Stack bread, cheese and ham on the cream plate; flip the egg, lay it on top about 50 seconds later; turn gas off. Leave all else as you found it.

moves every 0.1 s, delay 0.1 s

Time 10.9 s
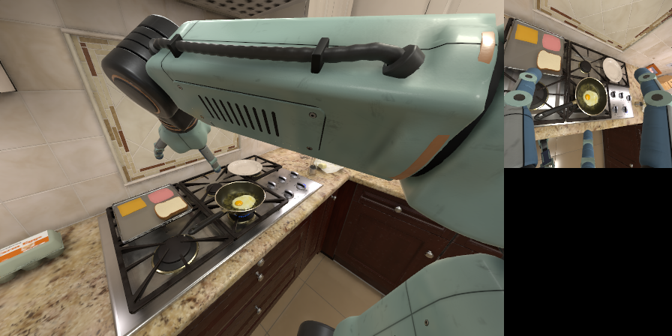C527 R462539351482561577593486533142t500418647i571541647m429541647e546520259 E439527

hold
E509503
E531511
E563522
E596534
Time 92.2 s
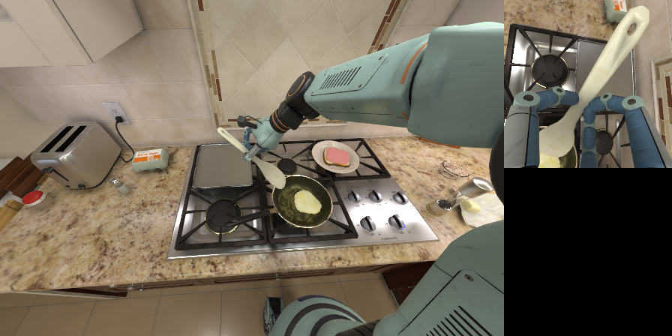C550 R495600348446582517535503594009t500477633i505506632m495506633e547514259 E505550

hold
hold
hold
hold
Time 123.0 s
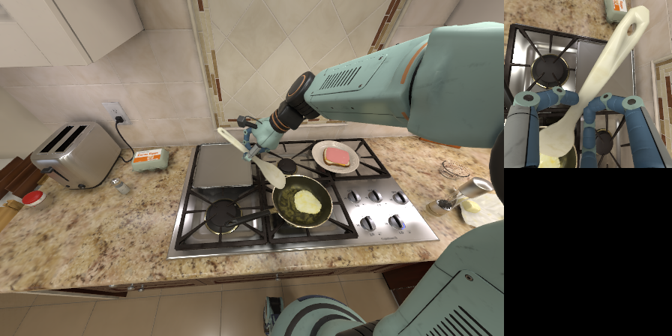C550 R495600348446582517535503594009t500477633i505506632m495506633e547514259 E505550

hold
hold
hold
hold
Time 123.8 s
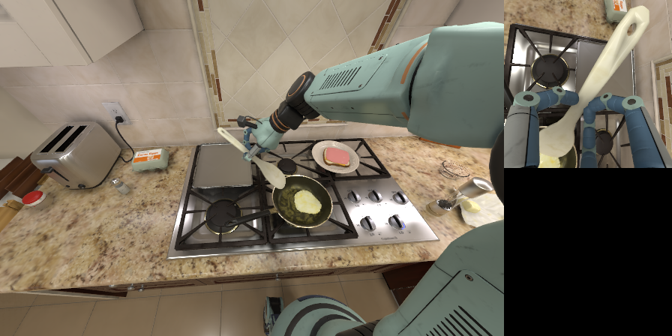C550 R495600348446582517535503594009t500477633i505506632m495506633e547514259 E505550

R515499494500483501500
R520498492500475501500
R526497490500467502500
R529497489500463503500
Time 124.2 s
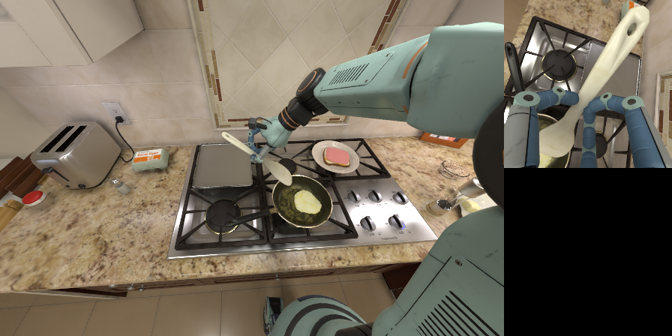C550 R501599345443582503511503599009t500477633i505506632m495506633e548515263 E505550

R531497488500462503500
R531497487499461502500
R530497487499461502500
R529497487498460502500
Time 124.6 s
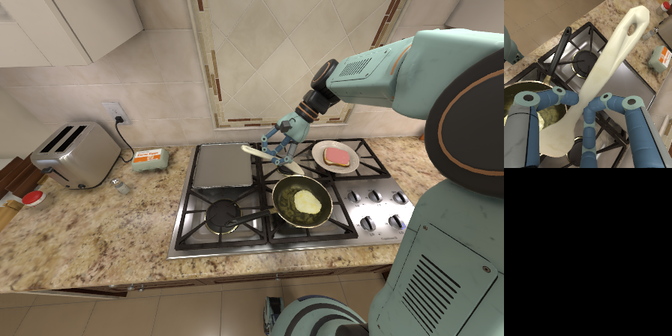C550 R514598339446580472457503590009t500477633i505506632m495506633e550520273 E505550

R529498486498461501500
R529498486498460501500
R529497485498460501500
R529497485498461500500
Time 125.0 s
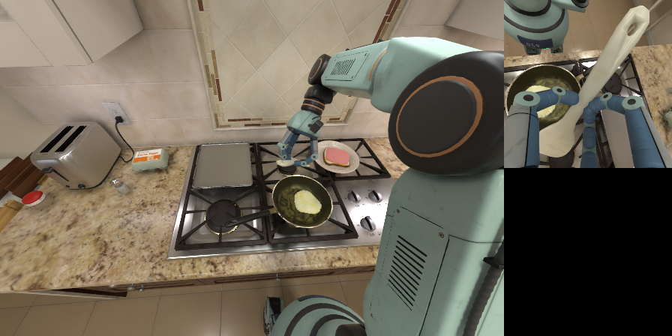C550 R528597332469578445414503552009t500477633i505506632m495506633e550526282 E505550

R530497485498462500500
R532497483497462500500
R535497481497462499500
R537497480498464499500
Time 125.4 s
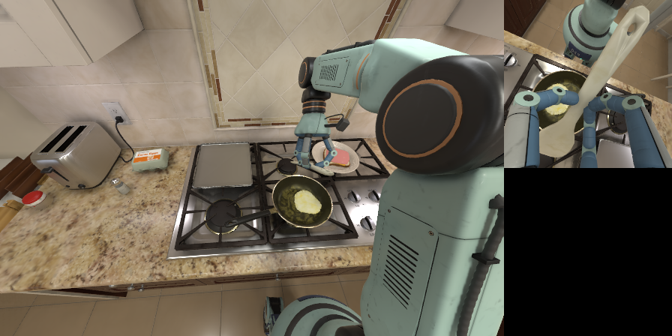C550 R542595325503575434400502497009t500477633i505506632m495506633e547526282 E505550

R541496478498465499500
R543495477497467498500
R545496476497467497500
R547496475498466497500
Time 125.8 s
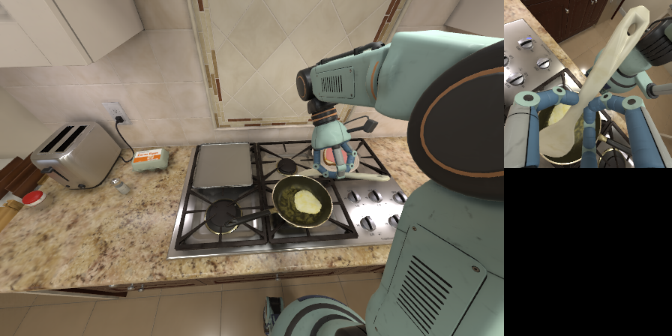C550 R560594316536572441414502449009t500477633i505506632m495506633e547519271 E505550

R544496476498468497500
R540497478497470495500
R522502488493478489500
R502508499490487482500
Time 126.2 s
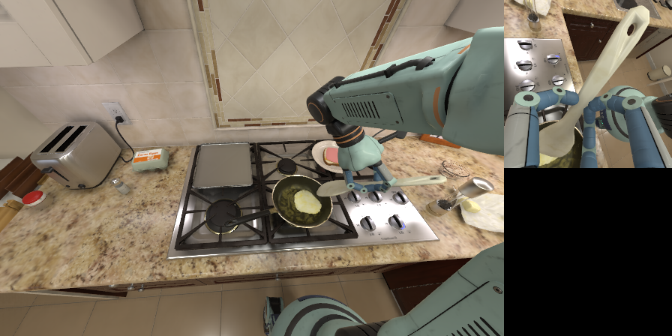C550 R580592307563568461446502416009t500477633i505506632m495506633e550512253 E505550

R488513508490493480500
R483514510491497481500
R485515507493500485500
R489515505495500490500
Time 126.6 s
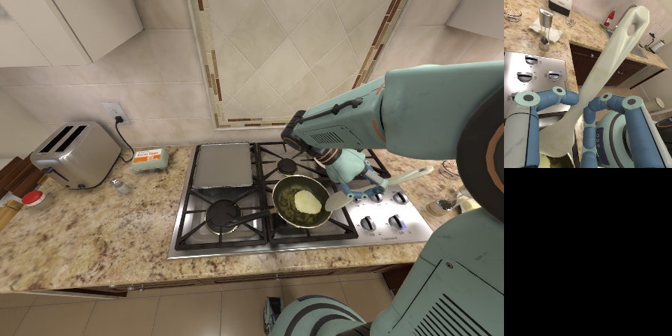C550 R578596308582542462458502409009t500477633i505506632m495506633e545516264 E505550

R494513503
R497511501499500499500
R499507500
R500504500
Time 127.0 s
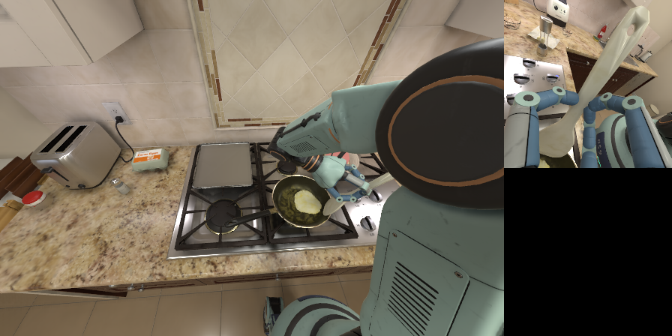C550 R574601309586532460458501409009t500477633i505506632m495506633e540521274 E505550

hold
hold
hold
R500504499501501500500
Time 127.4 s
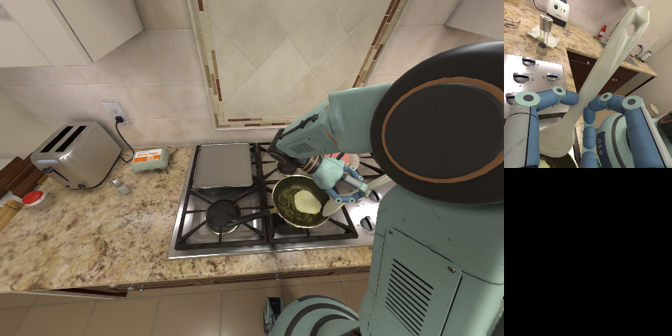C550 R574602309586532460458501409009t500477633i505506632m495506633e540522275 E505550

R500509497
R501512497502500502500
R502512497503500504500
R504511496504500507500
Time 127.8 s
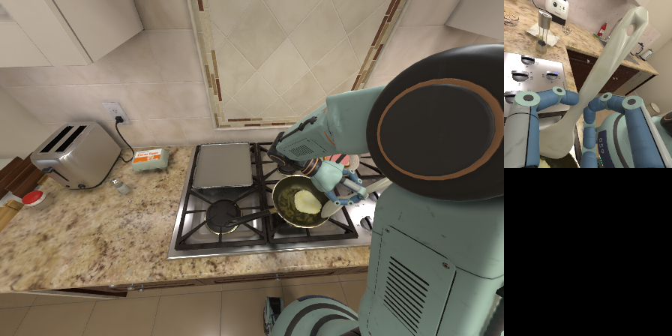C550 R574606309585534460457502410009t500477633i505506632m495506633e540522275 E505550

R507512496504500510500
R510513497505501513500
R511515499507503516500
R511516501508503518500
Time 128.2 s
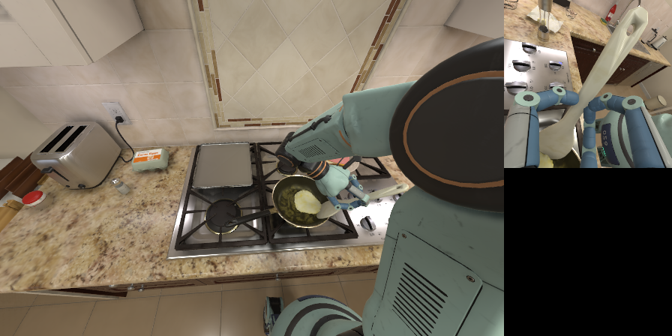C550 R577612307579548462456502410009t500477633i505506632m495506633e543520271 E505550

R511518502508503519500
R508519503508502519500
R504520505509501519500
R498520505509500517500
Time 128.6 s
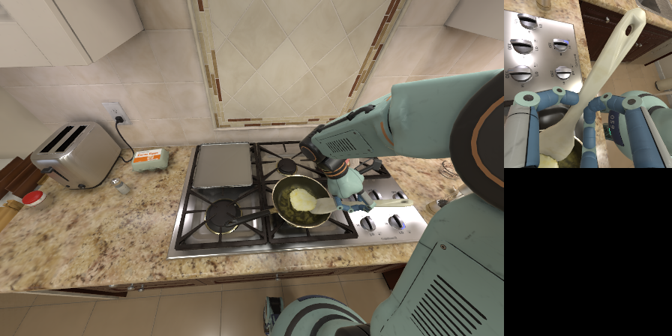C550 R581620308561572466452499412009t500477633i505506632m495506633e549516265 E505550

R493519505509499514500
R488517505509498511500
R485515505509497509500
R483513504508498508500
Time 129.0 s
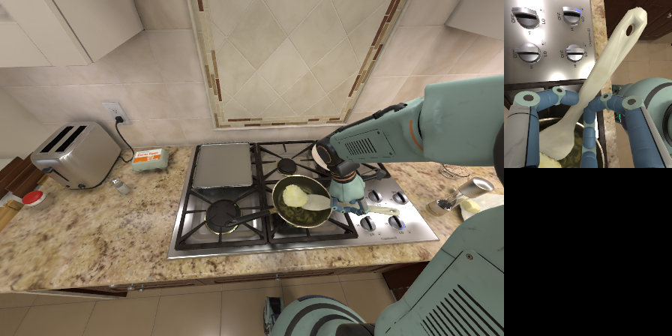C550 R578629311543587478454500411009t500477633i505506632m495506633e551515261 E505550

R483510502505499507500
R489506501503500504500
R496502500
hold
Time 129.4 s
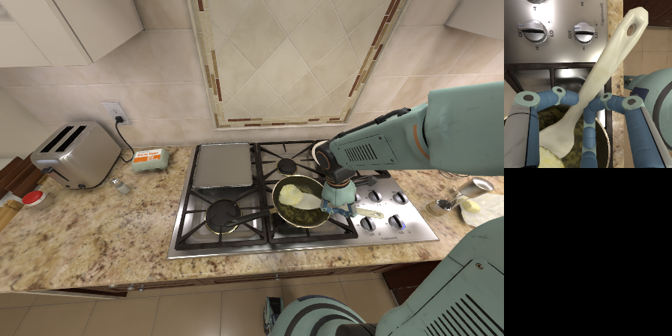C550 R572633312536592486455504411009t500477633i505506632m495506633e551514259 E505550

hold
R493503504500500502500
R487506508501500505500
R486506508503500507500
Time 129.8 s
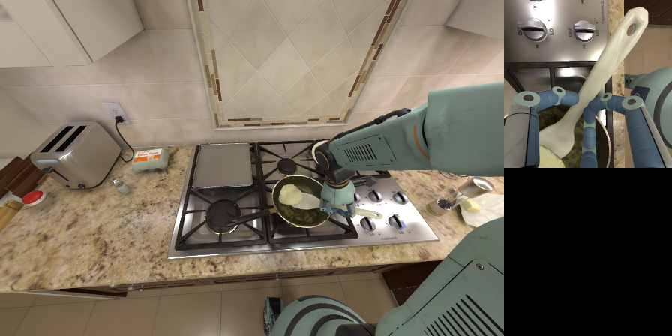C550 R570634313534593486455503411009t500477633i505506632m495506633e551514259 E505550

R490504504505500509500
R494503500507502512500
R498502497508505515500
R499500494508508514500
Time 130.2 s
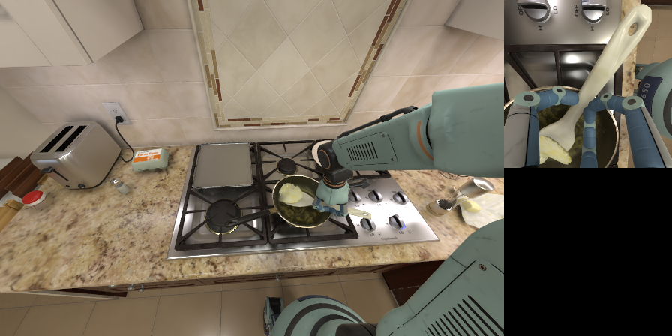C550 R565636315521597492454503411009t500477633i505506632m495506633e552514258 E505550

R498500491508511512500
R496500489507513511500
R495498489507515510500
R493495490507516508500
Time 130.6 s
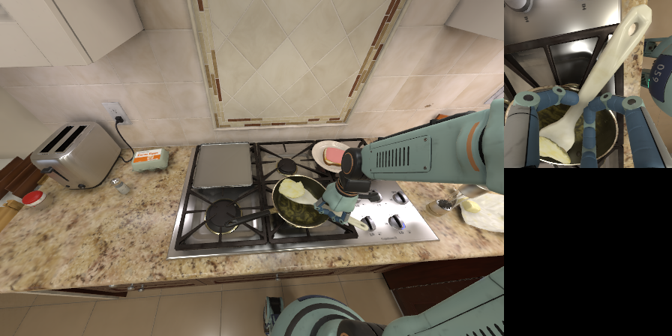C550 R564637311502600502440503420009t500477633i505506632m495506633e553512250 E505550

R491494490507516507500
R491494489507515507500
R492494490507515507500
R495496494505509504500
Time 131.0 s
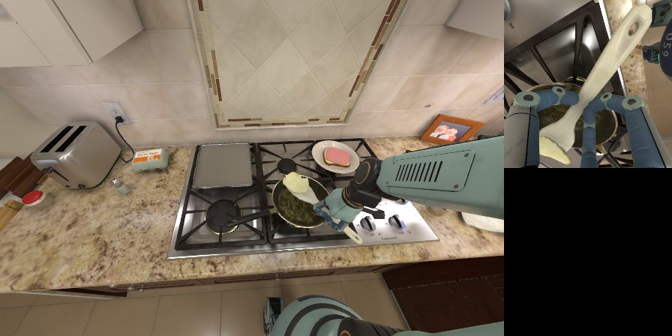C550 R560634307493599514423503437009t500477633i505506632m495506633e552510239 E505550

R498498498
hold
R500500501500500500500
R500500500
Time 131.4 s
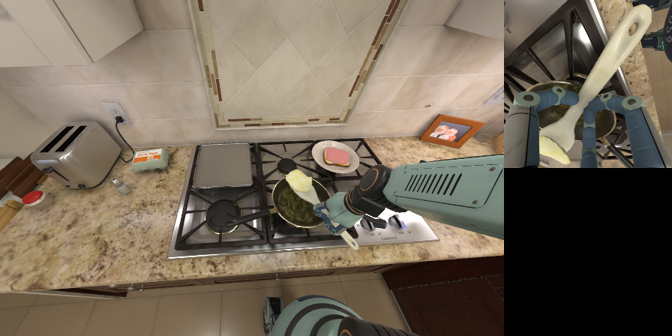C550 R559633306491598519418503443009t500477633i505506632m495506633e551509235 E505550

hold
hold
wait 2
R502499502
R504499504500501500500
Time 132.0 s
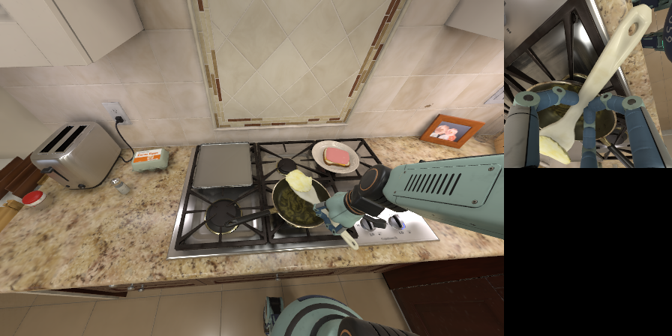C550 R559633306491598519418503444009t500477633i505506632m495506633e551509235 E505550

R508499507500502500500
R512499511500503500500
R517499517500504500500
R521499520501504500500
